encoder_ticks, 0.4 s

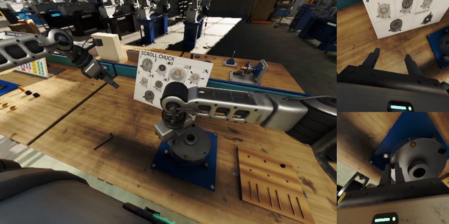R joints 79 2 -90 100 -101 91 45, 317 77 110, 0 0 -100, 81 -59 0, 12. L joints 101 84 -99 96 -75 65 -29, 468 415 209, 40 -30 -86, -61 -80 0, 70. Torso joints 479. Base. Head 19 47. Camera 115 25 492, 65 22 -73, 32 -95 0
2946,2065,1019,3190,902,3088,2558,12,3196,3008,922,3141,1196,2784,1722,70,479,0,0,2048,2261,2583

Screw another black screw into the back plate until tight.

2914,2066,1050,3193,871,3120,3136,0,3196,3007,922,3140,1196,2784,1722,70,480,0,0,2048,2261,2581
